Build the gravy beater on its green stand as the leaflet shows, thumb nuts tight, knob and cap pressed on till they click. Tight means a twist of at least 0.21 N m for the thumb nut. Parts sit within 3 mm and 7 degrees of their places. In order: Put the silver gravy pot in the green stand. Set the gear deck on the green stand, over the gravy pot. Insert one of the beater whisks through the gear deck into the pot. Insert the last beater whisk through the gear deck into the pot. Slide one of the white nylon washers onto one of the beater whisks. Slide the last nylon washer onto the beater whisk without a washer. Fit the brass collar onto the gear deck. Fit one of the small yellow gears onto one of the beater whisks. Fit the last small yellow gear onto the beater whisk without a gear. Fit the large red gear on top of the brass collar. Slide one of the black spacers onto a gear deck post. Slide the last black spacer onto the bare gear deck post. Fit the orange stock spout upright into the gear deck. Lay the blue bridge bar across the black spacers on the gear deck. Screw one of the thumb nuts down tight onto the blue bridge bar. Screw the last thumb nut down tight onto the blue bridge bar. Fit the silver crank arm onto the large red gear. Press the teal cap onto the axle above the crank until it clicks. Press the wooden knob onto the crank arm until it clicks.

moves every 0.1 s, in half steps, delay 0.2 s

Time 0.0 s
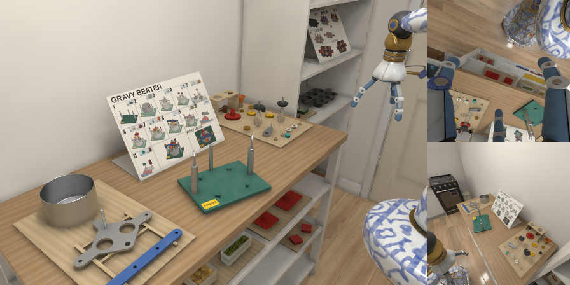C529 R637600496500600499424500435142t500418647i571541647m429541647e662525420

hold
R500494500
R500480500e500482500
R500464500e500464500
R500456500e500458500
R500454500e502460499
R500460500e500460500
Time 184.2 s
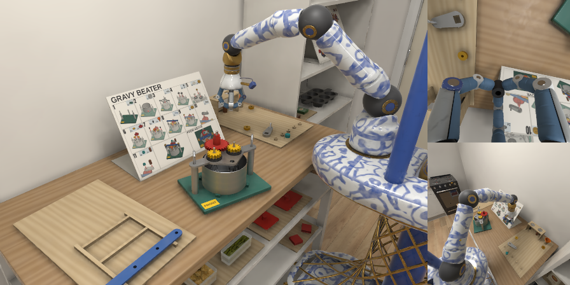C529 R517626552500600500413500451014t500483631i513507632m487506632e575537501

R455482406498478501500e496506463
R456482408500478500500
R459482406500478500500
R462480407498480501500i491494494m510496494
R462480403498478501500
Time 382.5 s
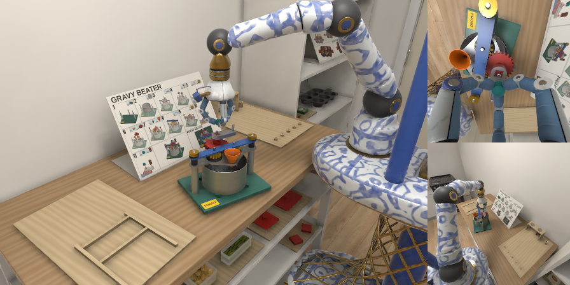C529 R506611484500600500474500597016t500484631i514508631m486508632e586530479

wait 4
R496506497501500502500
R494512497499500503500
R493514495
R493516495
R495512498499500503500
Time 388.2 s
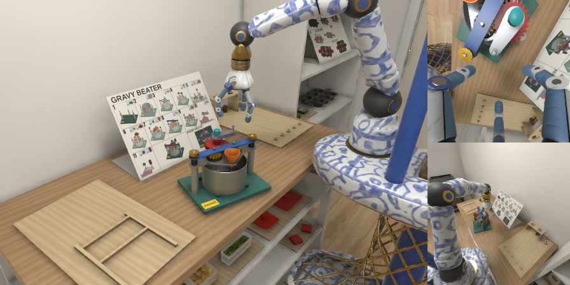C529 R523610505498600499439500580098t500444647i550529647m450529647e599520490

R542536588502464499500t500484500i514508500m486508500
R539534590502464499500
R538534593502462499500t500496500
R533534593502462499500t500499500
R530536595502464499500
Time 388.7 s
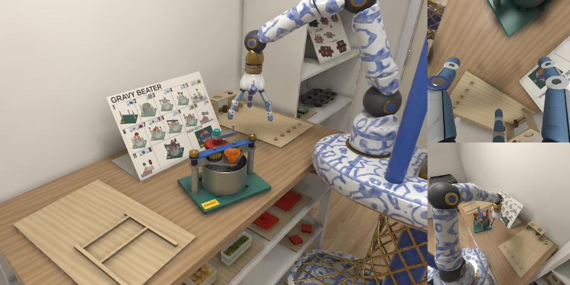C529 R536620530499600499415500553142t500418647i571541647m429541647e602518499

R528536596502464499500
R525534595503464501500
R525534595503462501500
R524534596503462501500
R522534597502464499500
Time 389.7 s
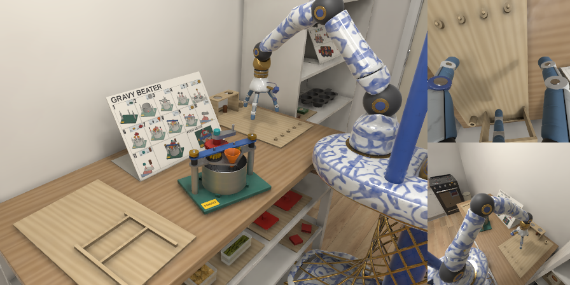C529 R551640583500600499401500484142t500418647i571541647m429541647e591530527

R518534581503470501500
R512530557502478499500
R506524533502486499500
R503512514
R501504506501498502500
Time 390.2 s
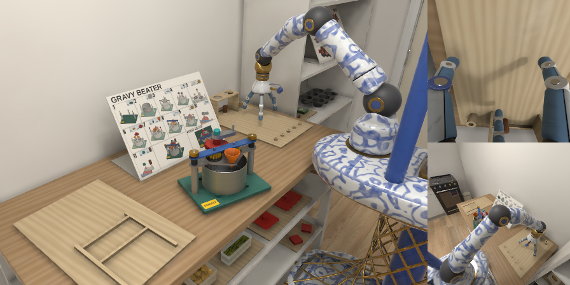C529 R556649604501600499410500457142t500418647i571541647m429541647e590542544

hold
hold
R499500498
hold
hold
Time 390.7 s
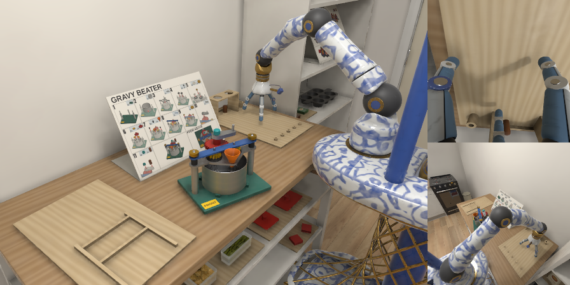C529 R556650605500600500410500456142t500418647i571541647m429541647e590543546

hold
Rt500496498i504502498m496502498
Rt500486492i512507492m488507492
Rt500478485i519511486m481511486
Rt500479483i520511484m480511484
Rt500486488i514508488m486508488
Rt500494494
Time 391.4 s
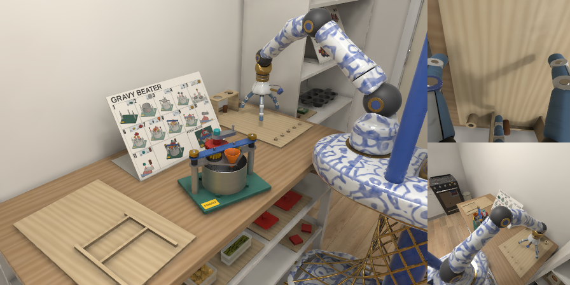C529 R556650605500600500410500456142t500400636i585549638m415549637e590543546

hold
hold
R493518504
R486534507
R478536514
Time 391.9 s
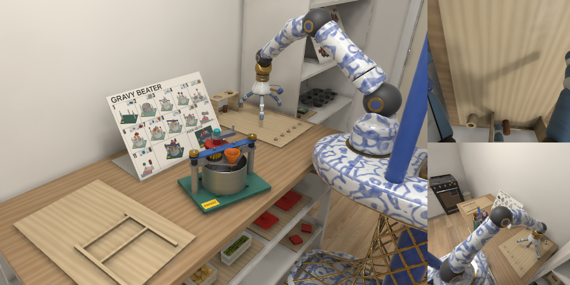C529 R556651605500600500410500456142t500391627i596555629m405555629e590543546

R474530516
R472520519
R468514521
R471508518
R476506515
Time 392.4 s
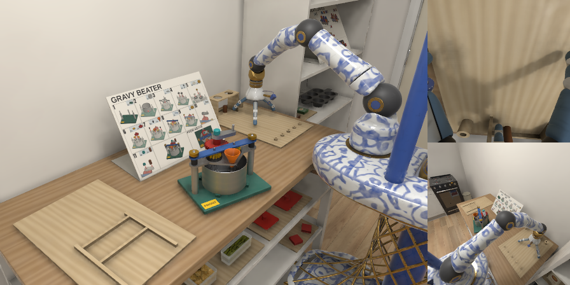C529 R549659610500600499410500456142t500391627i596555629m405555629e585553550

R480504513
R479502511
R480502509
R480502506
R486502496
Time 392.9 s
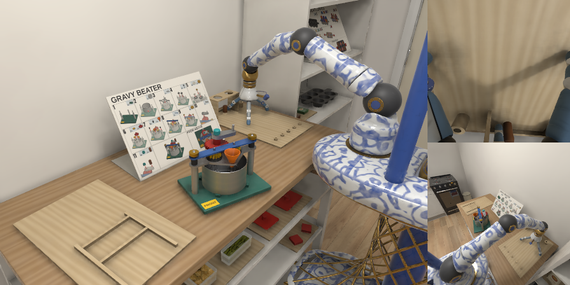C529 R542661614500600500410500456142t500391627i596555629m405555629e582560553

R490500485
R491498480
R494498480
R498500488
hold
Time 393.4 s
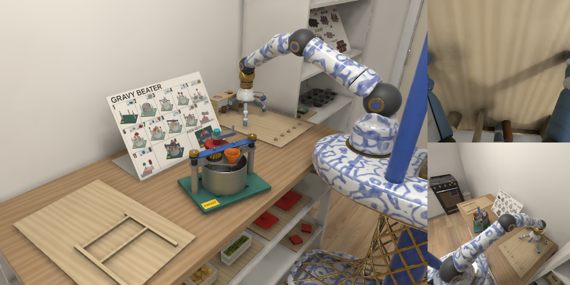C529 R539661611500600500410500456142t500391627i596555629m405555629e581561552

hold
hold
hold
R500500509500492500500
R500498518500486500500
R501498522500482500500
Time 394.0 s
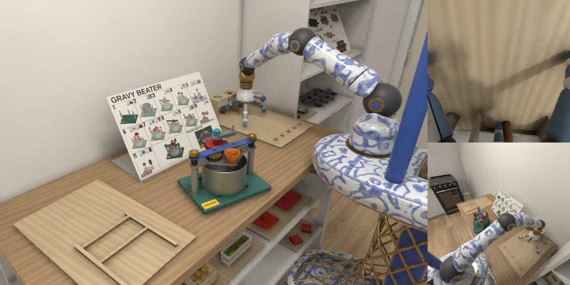C529 R539661610500600500411500455142t500391627i596555629m405555629e581560551

R499500519500478500500
R495500507500466500500
R491500496500456500500
R493500495502468499500
R496500497500486500500
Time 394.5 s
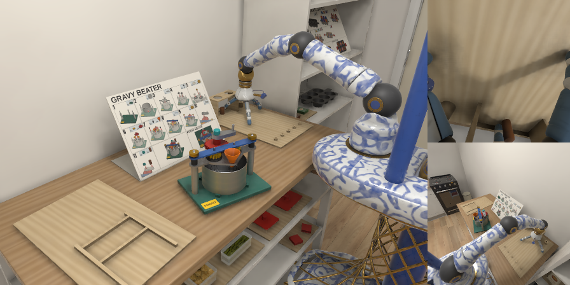C529 R538661614500600499425500434142t500391627i596555629m405555629e582564555

R499500498
hold
hold
R502498504503484501500
R501498506502466499500e500502500
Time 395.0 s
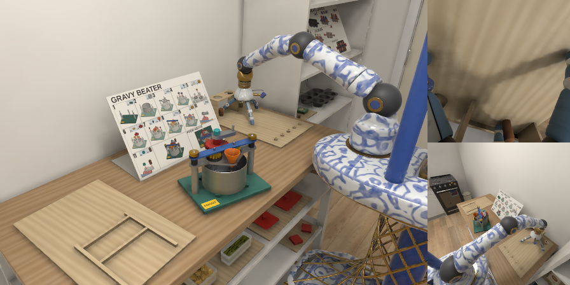C529 R537661613500600499433500426142t500391627i596555629m405555629e582564555

R499500498500458500500
R496500493500458500500
R497498495500470500500
R498500496500488500500
R499500498500496500500
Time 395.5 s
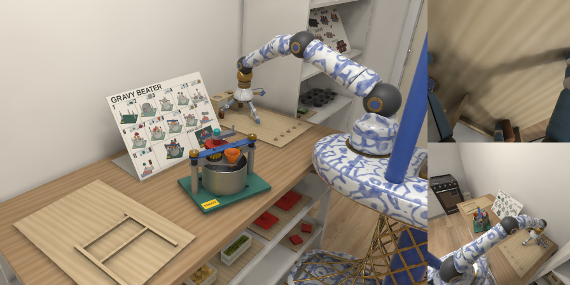C529 R537661613500600500460500408142t500391627i596555629m405555629e583564555

hold
hold
hold
R502502504500490500500
R502504504500480500500
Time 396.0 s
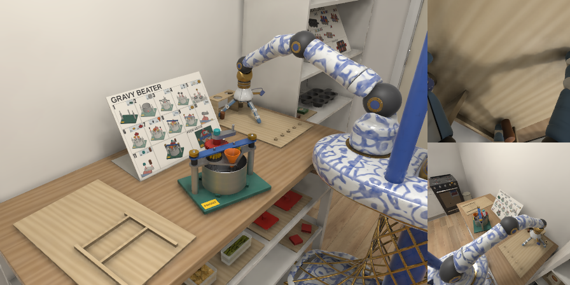C529 R536661613500600500463500407142t500391627i596555629m405555629e583563555

R503504496500476500500
R503500489500478500500
R502498490500484500500
hold
R500500500500498500500
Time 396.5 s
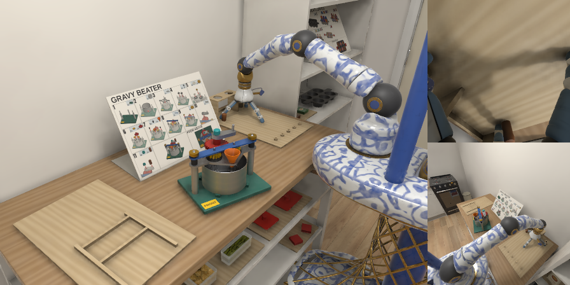C529 R537661612500600500480500402142t500391627i596555628m405555629e584563556

hold
R502500499
hold
hold
R502500499500492500500
R505500497500484500500
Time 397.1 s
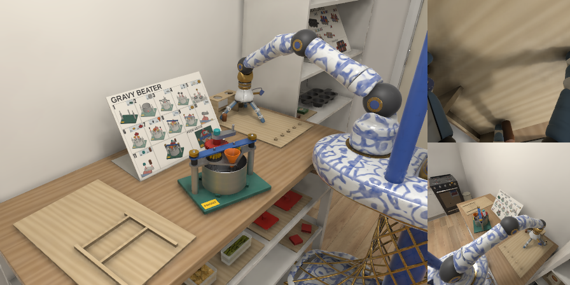C529 R537661612500600500482500402142t500391627i596555628m405555629e584562556

R507500492500478500500
R504500486500476500500
R502498490500482500500
R503498496500492500500
R502500499
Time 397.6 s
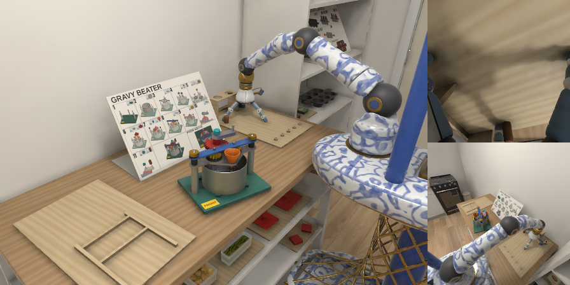C529 R538661610500600500498500400142t500391627i596555628m405555629e585560556

hold
hold
R501482497500510500500
R501464497500518500500
R501456497500512500500
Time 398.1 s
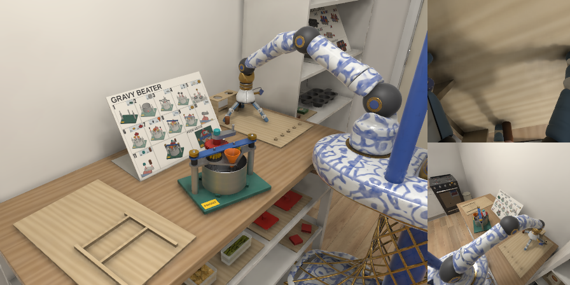C529 R538661609500600500500500400142t500391627i596555628m405555629e586560556

R502460499
R501474502
hold
R500500500
hold
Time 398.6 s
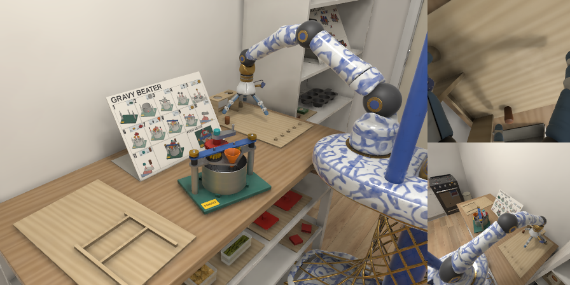C529 R539652609500600500493500400142t500391627i596555628m405555629e587554553

hold
Rt500503503i496498503m503498503
Rt500511510i489494510m511494509
Rt500521516i481489515m519489515
Rt500522515i480488514m520488514
Rt500516509i485491509m515492509
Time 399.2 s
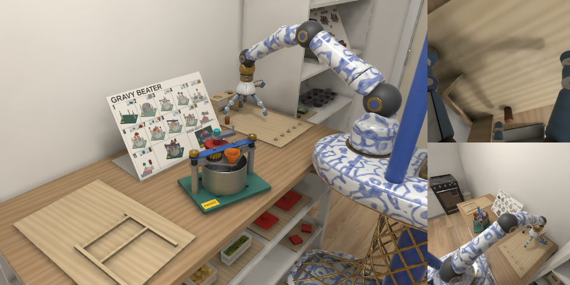C529 R539652609500600500493500400142t500398634i589552634m411551635e587555553

hold
Ri497498502
Rm501499501
Rt500502501i496498501m504497501
Rt500508500i491495500m508495500
Rt500512500i489494500m511494500
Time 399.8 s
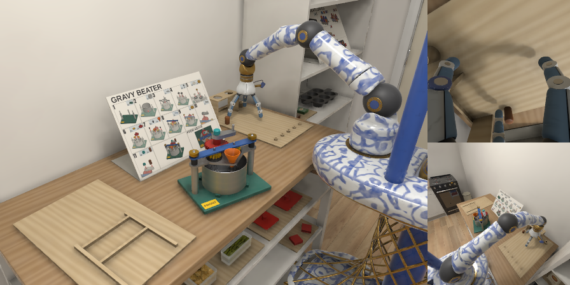C529 R539652609500600500493500400142t500419646i572541646m429541646e587555553

Rt500510500i491495500m510494500
Rt500507500i490495500m510494500
Rt500506500i490494500m510494500
Rt500505500i490494500m510494500
Rt500506500i490494500m510494500
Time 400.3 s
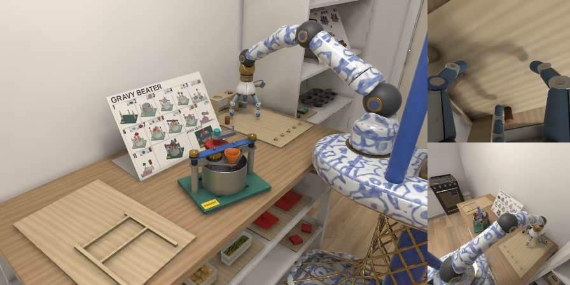C529 R539652609500600500493500400117t500432647i558533647m443533647e587555553

Rt500507500i490494500m510494500
Rt500509500i490494500m510494499
Rt500509499i490494495m510494494
Rt500509500i490494491m510494491
Rt500509500i489494487m511494488
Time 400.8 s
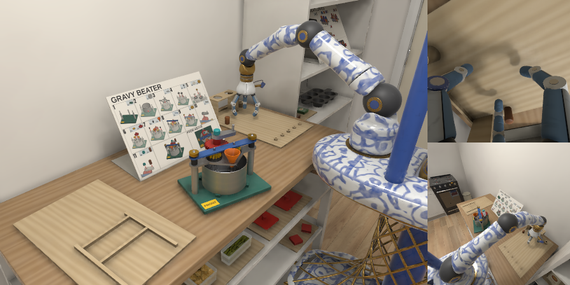C529 R539652609500600500493500400086t500443647i542524647m459524646e587555553

Rt500510496i490494490m510494491
Rt500512492i492496495m505497495
Rt500512488i497498498m503499498
Rt500512490i497499500m503499500
Rt500510494m502499500
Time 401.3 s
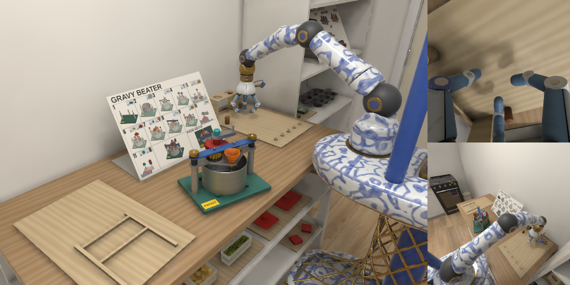C529 R539652609500600500493500400050t500459643i525515633m474515633e587555553

Rt500502502i496498499m503498499
Rt500494504i500499500m501499500
Rt500499499
Rt500503496
hold
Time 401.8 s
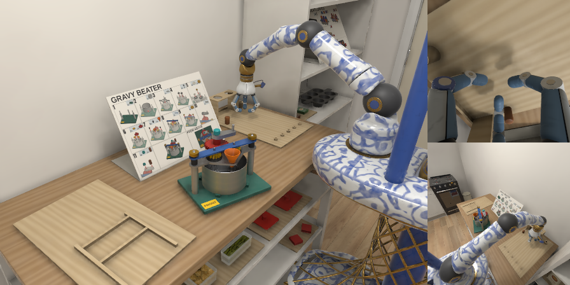C529 R539652609500600500493500400039t500469636i522513632m478513632e587555553

Rt500504499
Rt500502500
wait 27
R499498498
R494498494500502500500
R477496483500506500500
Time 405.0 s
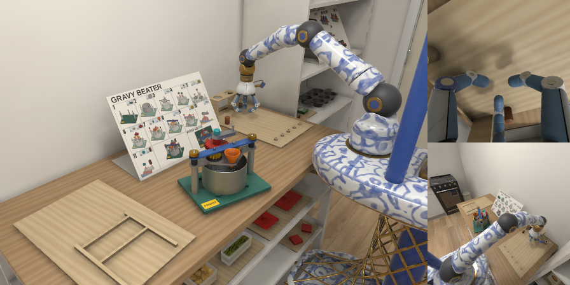C529 R539652609500600500493500400037t500473633i523513633m477513633e587555553

R416486431500520500500
R365476386500532500500e428512432
R403482415500522500500e448512448
R466494470500508500500
hold
